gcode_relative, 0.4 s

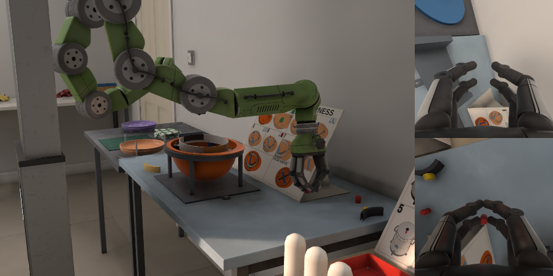R 559 -356 889, -3 -20 -98, -98 19 0, 0, tips 19 -7 146, 18 6 146, -18 14 147, -18 -14 146. L 547 316 1033, 74 20 -64, 67 -29 69, 26, tips 19 21 147, 18 -21 147, -18 -21 146, -18 21 147. Base. Camera -187 -1293 1293, 41 89 -22, 91 -42 -2

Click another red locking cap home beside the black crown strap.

T1 G91 G1 X-25.0 Y70.5 Z59.5 A1.0 B-0.1 C18.4 S0.0
